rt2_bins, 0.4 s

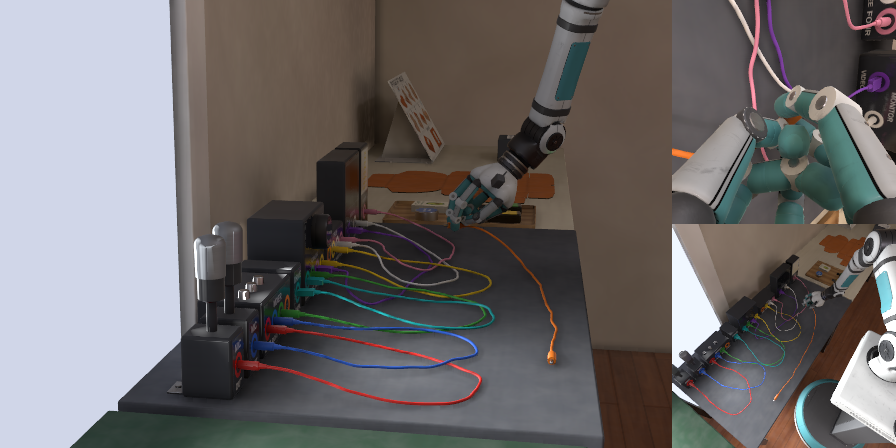R 557 -342 63, 65 19 -74, 49 -85 21, 13, tips 0 13 125, 8 -10 144, 4 12 144, 14 -10 104, 22 8 81. Base. Camera 407 1730 519, 18 -96 -21, -98 -19 0

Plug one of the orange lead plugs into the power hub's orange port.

0 170 172 131 128 131 160 223 128 128 128 128 128 128 128 128 128 128 128 128 128 128 128 128 128 128
